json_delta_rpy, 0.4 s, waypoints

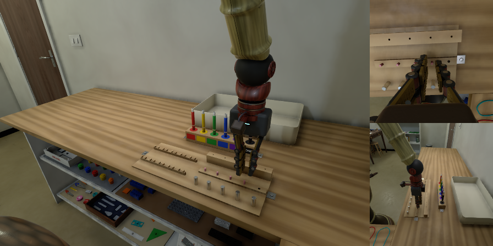R 587 -205 59, 1 0 -100, -19 -98 -1, 16. Base. Camera 100 -235 436, 83 35 -44, 36 -93 -7

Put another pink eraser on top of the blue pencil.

{"arm": {"position": {"x": -0.8, "y": 0.0, "z": -29.5}, "rotation": {"roll": -0.1, "pitch": 0.2, "yaw": 0.0}}, "base": {"forward": 0.1, "left": -0.1, "turn_left": 0.0}}
